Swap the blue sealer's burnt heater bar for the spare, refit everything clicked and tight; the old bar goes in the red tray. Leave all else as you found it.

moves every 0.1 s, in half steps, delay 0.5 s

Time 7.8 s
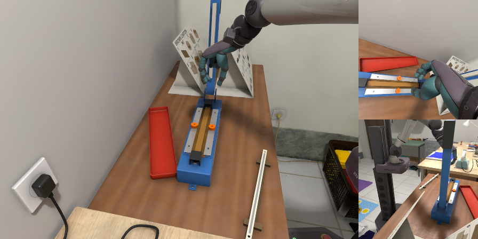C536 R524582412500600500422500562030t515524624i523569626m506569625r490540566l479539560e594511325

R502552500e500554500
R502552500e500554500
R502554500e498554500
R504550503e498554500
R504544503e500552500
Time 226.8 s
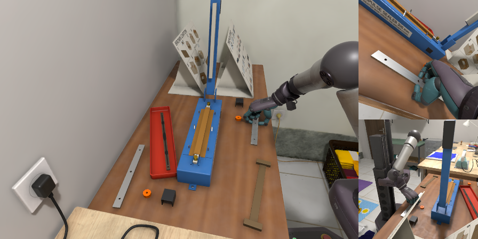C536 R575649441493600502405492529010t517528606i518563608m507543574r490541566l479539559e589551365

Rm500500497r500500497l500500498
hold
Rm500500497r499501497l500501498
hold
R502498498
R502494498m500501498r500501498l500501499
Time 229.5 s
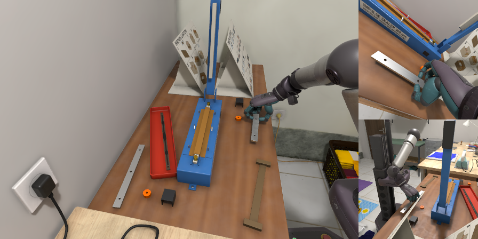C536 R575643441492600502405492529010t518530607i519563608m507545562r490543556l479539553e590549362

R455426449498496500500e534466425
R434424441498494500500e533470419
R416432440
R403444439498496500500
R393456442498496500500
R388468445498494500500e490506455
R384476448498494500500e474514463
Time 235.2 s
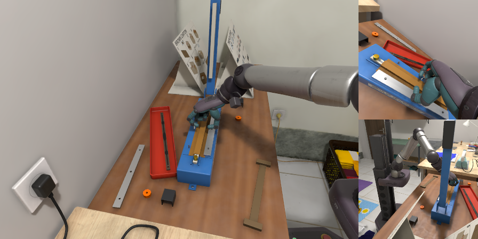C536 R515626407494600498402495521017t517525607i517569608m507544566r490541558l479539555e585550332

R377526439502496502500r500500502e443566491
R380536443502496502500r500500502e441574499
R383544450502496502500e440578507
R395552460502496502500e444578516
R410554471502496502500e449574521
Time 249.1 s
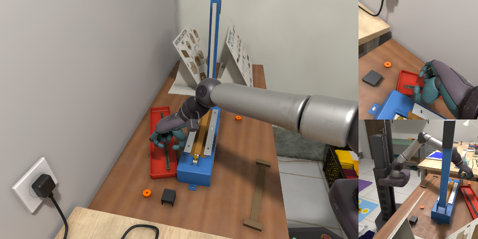C536 R487624381496600498402496522015t517526606i517568608m506543574r490539565l479539559e579559318

Rt501481517i501522517m499511532
Rt500469515i505532513m499540547
Rt501469508i505526506m500560539
Rt498480501i506515500m501546519
Rt498491499i503506499m501528503
Rt497497499m501511499
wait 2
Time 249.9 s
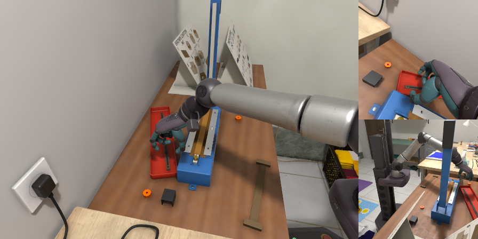C536 R487624381495600498402496522048t518509622i518590625m505553606r490540566l478539559e579559318

hold
hold
R489500484t500506501i501497501m500496500
R476502465t500517501i501488501m500488500
R459506437502500498500t500516501m500488500
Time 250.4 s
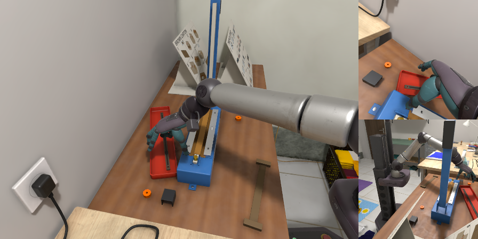C536 R487624381495600498402496522096t515489623i523606624m506605625r490540566l478539559e579559318

R448510419t500513500i500488500m500488500
R442520408504502499500t500513500i500489500m500488500e483544450
R440530408t500515500i500488500m500488500e479550449
R448544419t500516500i500489500m500488500
R461554438502500500500t500511500i500489500m500488500
R477558461t500502500i500488500m500488500
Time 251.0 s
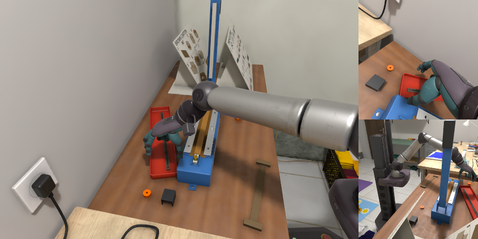C536 R484624376496600498402496522079t515502624i524595626m506596625r490540566l478539559e578560316

R488554479t500501500i500495500m500495500
R496536491t500502500i500494500m500495500
R500518498m500497500
Rt500504499i499496499m500496499
Rt502519495i499489497m500490497r500501498l501501498
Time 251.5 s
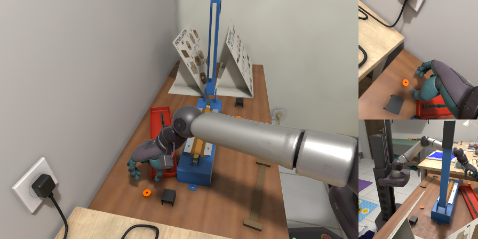C536 R472631359497600500403497522042t515522624i524579626m506579625r490540566l478539559e574569307

Rt500500501i500499500m500499500r500500501l501500500
R502498502t500496501i500502501m500502501r500500501l500500501
hold
hold
R501498504
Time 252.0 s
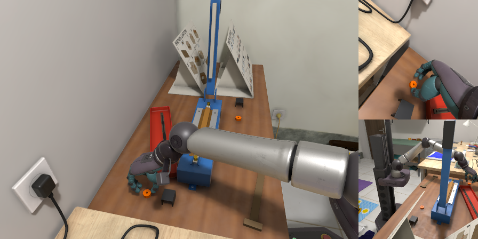C536 R471639356496600501403496522030t515524624i524569625m506570625r490540566l478539559e573572306

hold
hold
hold
hold
hold
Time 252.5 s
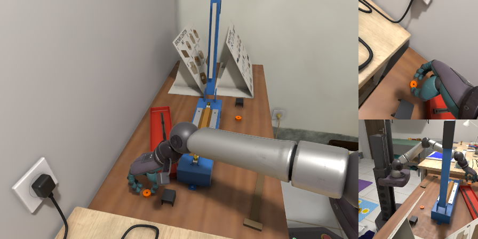C536 R471639356496600501403496522029t515525624i523569625m506569625r490540566l478539560e573572306

hold
R504508501
R504518503500502498500
R504526501
R502526502
R502520500500500500500e494512497
R502512502e494510497
R502506500
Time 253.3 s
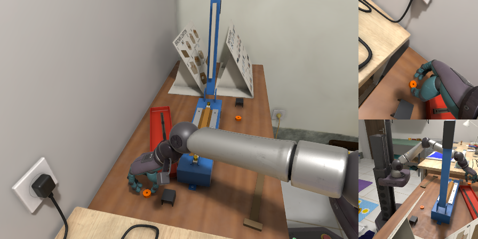C536 R471639356496600501403496522030t515524624i523569626m506569625r490540566l478539560e573572306

hold
hold
hold
Rt500505500i500495500m500495500
hold
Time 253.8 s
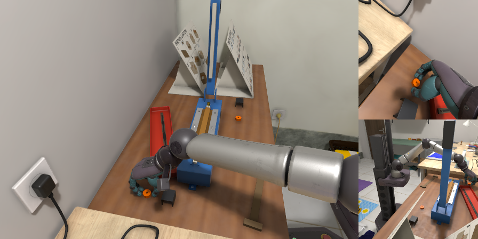C536 R471644356497600501403497523030t515524624i523569626m506569625r490540566l478539560e572574305

Rt500505500i500494500m500495500
Rt500504500i500494500m500495500
Rt500499500i500494500m500495500
Ri500500499m500495500
Rt500505499i500498499m500499499r500500499
Rt501512497i500497498m500499498r500500498l501501498
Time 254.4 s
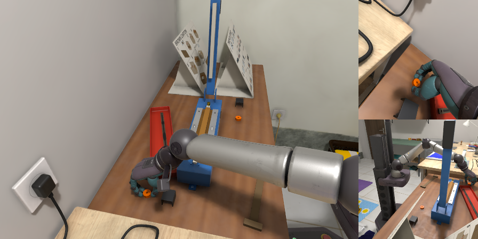C536 R471644356497600501403497523022t515528624i523565626m506565625r490540566l478539560e572574305

Rt501515496i499494498m500498498r500500497
Rt501510498i499494499r500500497l501500497
Rr500500497l501500497
Ri499493498r500500497
Rr500500497l500500498
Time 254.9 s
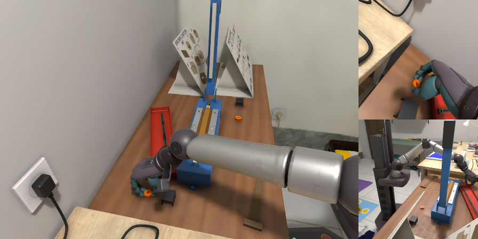C536 R471644356497600501403497523019t515527625i524562625m506562625r490540566l478539560e572574305

Rr500500497l500500498
Rt501510497l500500498
Rr499501497l500501498
Rl500501498
R502486502
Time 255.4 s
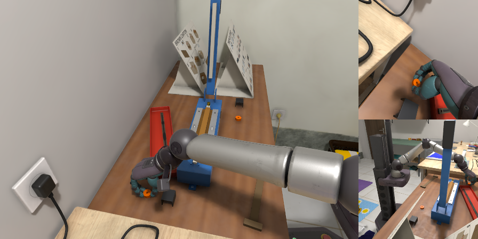C536 R471644356497600501403497523018t515529624i524562626m506562625r491540561l479540556e572574305

R503464505
R511434516t502511497m500496499r500501499l500501499
R524410535
R540404560i499493498l500501499e524456527
R554412583r500501499e524452535
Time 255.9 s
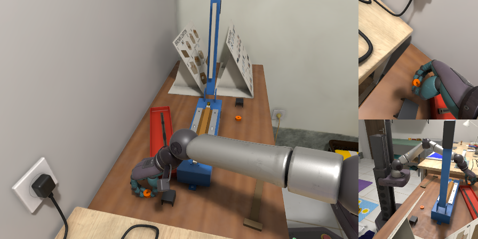C536 R471644356497600501403497523017t515529624i524561625m506562625r490541558l479541553e572574305

R567430602t501512497e523452543
R573444611e521452551
R576458616i498492498r500501500e518456554
R578466618e516462558
R579476620t501512497m499495498e513468561
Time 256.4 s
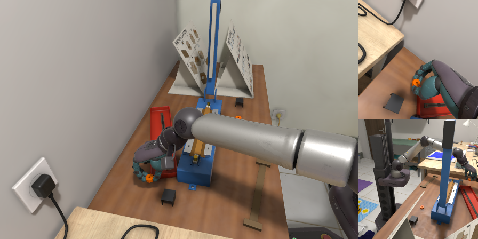C536 R475630362497600501403497523017t516530624i524562625m507562625r490541557l478542551e575568308

R579482622e509474563
R579490620e504480564
R576496616e502484565
R570504604e499490561
R562508593e498494557
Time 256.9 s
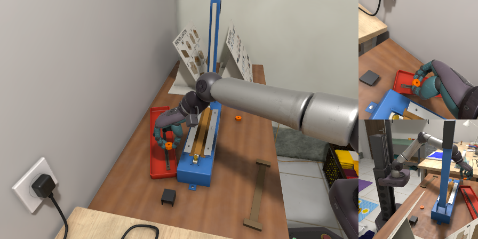C536 R490619385497600501403497523017t515530624i524562626m507562625r490543556l478542551e579558318

R548518570e494500544
R532526547e492504531
R518528524e493506517
Re495504507
hold
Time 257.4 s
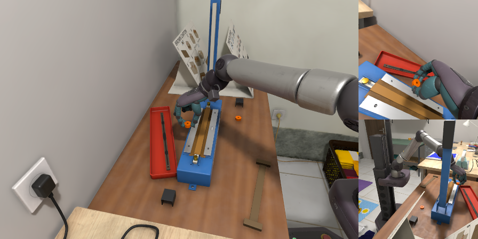C536 R505618409497600501403497523017t515530624i524562626m506562625r490543556l478542551e581554331

hold
R502500500500500502500
hold
hold
hold
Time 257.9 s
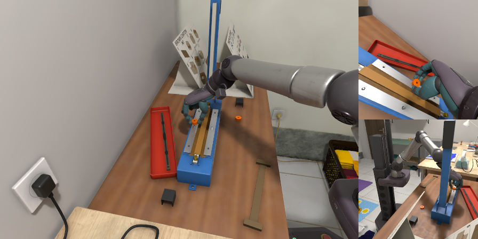C536 R510623417497600501403497523017t515530624i524562626m506562625r490543556l478542551e580554337

hold
hold
R502498498
hold
Ri499491497m501497499
R502500498
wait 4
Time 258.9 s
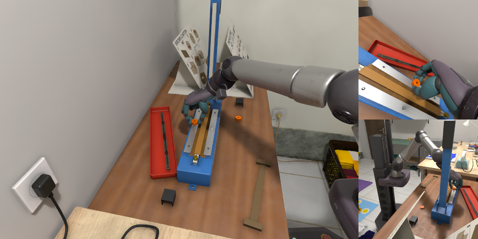C536 R510623417496600501403496523017t515530624i524561626m506562625r490543556l478542551e580554338

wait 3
R500500500
R500502500
R500508500
R500512500
R502514500
R502512500
hold
hold
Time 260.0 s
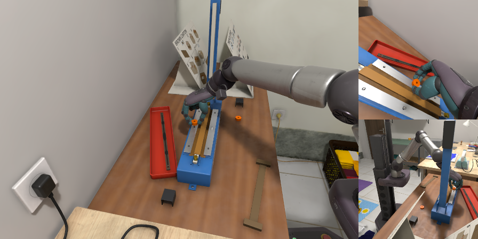C536 R510623417496600501403496523017t515529624i524561626m507562625r490543556l478542551e580554337

hold
R502500500501500496500t502511497
R500500500499500494500t501505499i499497499m500498499
R500500500499498494500t500499500i500501500m500501500
R496500497t500497500i500503500m500503500
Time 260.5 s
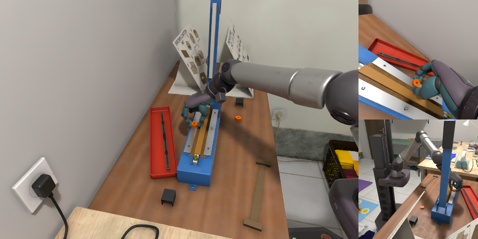C536 R510626417497600501403497523017t515530624i524561625m507562625r490543556l478542551e579555338

R477500480t500497500i500503500m500504500
R466498461e491512474
R499498453
R545498466i500501500
R552498506t500502500i500502500r500499502l501498502
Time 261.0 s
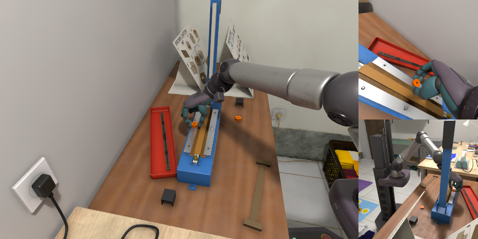C536 R510626417499600500403499522019t515528624i525562625m507563625r490543556l478542551e578555338

R530498544r500498506l500499503
R522500567i499502500r500498506l501498506
R528500578e481514547
R500500565m498493498r500500502e470524541
R463500546i498493499m499493498r500500502l500500501e459538533
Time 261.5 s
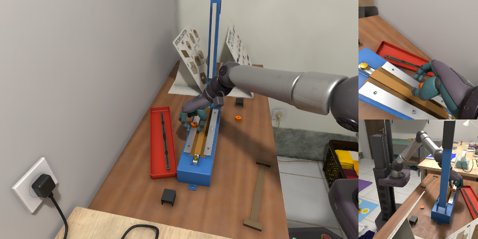C536 R510626410500600500402500522025t515525624i525564625m507566625r490543556l478542551e579555333

R455500500i499491499m500499500r500500501
R473502456i500497500r500500502l500500501
R480498433i500500499l500500501
R479498429i500501500l500500501
R505498438500500500500t506503500l500500501
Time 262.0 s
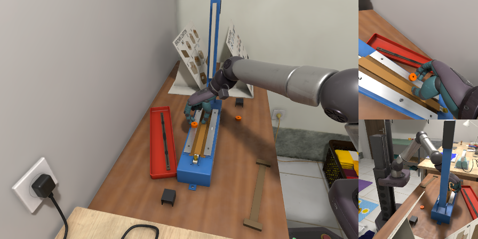C536 R513626422499600500402499522027t515527625i524570626m506566625r490541563l479539557e578555340

R544500457t506508499e536472462
R552498504t502504499r500500501
R531498542t500501500
R522500567
R530500579
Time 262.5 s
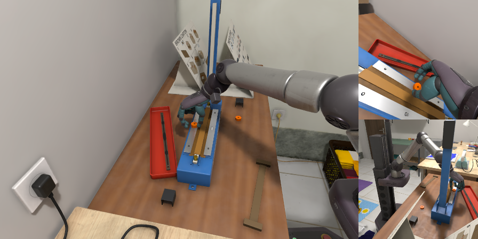C536 R507626414500600500402500522029t512522625i524566625m507566625r490541565l478539558e577557337

R502500565m498493498
R463500546i498493499m499493498e459538535
R455502500i498490498m499499499
R471502458i499497499m500501500
R480498433i500500499
